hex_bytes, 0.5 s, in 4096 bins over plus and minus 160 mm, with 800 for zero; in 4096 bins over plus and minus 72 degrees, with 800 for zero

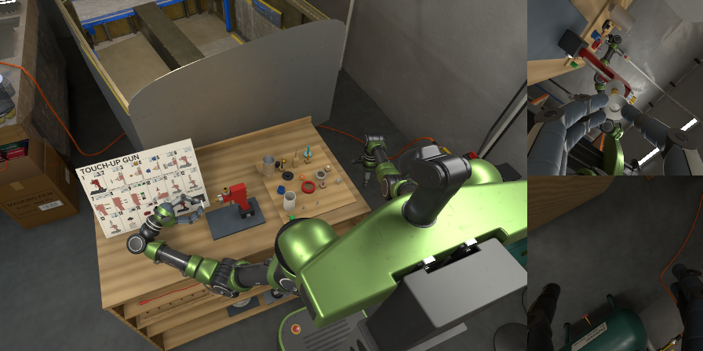R 505 1362 1078, 3 95 31, 2 -31 95, 126, tips 0 -75 146, 12 74 147, -12 74 147. L -248 1016 650, 93 3 36, -19 -82 54, 15, tips 0 16 144, 12 -16 145, -12 -17 146. Base. Camera 2066, -1 79 61, 100 1 0

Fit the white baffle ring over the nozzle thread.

8008008008008008000008008008008008008008008008008008048A27F87FD800FF5800800800800800800800800800800800800
